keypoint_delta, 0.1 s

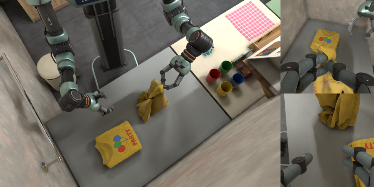R -155 990 297, 48 85 22, 41 0 -91, 49, tips 0 -34 146, 12 33 147, -12 33 147. L 111 851 337, -57 61 -55, -69 0 72, 0, tips 0 4 142, 12 -6 145, -12 -6 145. Base. Camera 1197, 1 94 33, 100 -1 0

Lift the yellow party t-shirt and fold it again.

R500500500498500505502500496t500500500i500500500m500500500 L500500500t500485491i500514493m500514493 B500500500
